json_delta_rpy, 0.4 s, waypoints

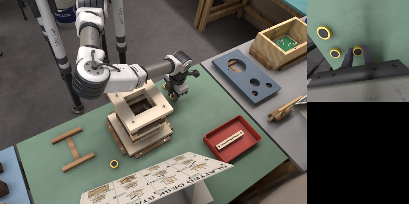R 554 192 15, 0 0 -100, 100 -1 0, 29. Base. Camera 980 -242 841, -45 34 -83, 53 84 6

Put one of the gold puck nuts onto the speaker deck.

{"arm": {"position": {"x": 0.7, "y": -2.0, "z": 44.6}, "rotation": {"roll": 0.0, "pitch": 0.0, "yaw": 14.7}, "grip": 0.00}, "base": {"forward": 0.1, "left": 0.0, "turn_left": 0.0}}
